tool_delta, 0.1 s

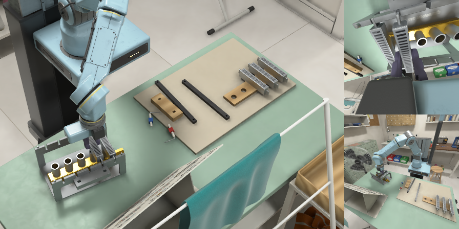R -178 1261 995, 0 100 0, -87 0 -49, 19. Camera 1369, 2 75 66, 100 -3 0

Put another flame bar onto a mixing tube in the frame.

R500500511500500500481
